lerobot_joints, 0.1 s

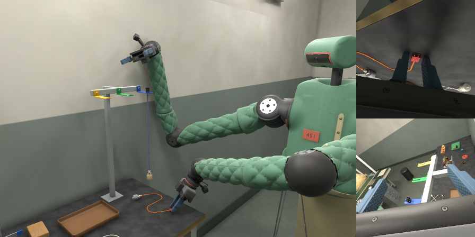R joints 32 60 44 109 -87 92 11, 529 -708 1391, 89 41 -20, 34 -89 -31, 110. L joints 88 -14 -110 96 -132 65 -92, 545 -450 766, 44 -35 -83, 62 79 0, 24. Torso joints 599. Camera 1272 240 1394, -72 -66 -23, -68 74 0
{"right_j1.pos": 32.1, "right_j2.pos": 60.4, "right_j3.pos": 43.7, "right_j4.pos": 108.6, "right_j5.pos": -86.8, "right_j6.pos": 92.0, "right_j7.pos": 10.7, "right_grip.pos": 100, "left_j1.pos": 87.5, "left_j2.pos": -13.9, "left_j3.pos": -110.4, "left_j4.pos": 96.4, "left_j5.pos": -131.9, "left_j6.pos": 64.8, "left_j7.pos": -92.2, "left_grip.pos": 21, "t1.pos": 598.9}

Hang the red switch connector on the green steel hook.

{"right_j1.pos": 32.1, "right_j2.pos": 60.4, "right_j3.pos": 43.7, "right_j4.pos": 108.6, "right_j5.pos": -86.8, "right_j6.pos": 92.0, "right_j7.pos": 10.7, "right_grip.pos": 100, "left_j1.pos": 87.5, "left_j2.pos": -13.9, "left_j3.pos": -110.4, "left_j4.pos": 96.4, "left_j5.pos": -131.9, "left_j6.pos": 64.8, "left_j7.pos": -92.1, "left_grip.pos": 0, "t1.pos": 598.9}
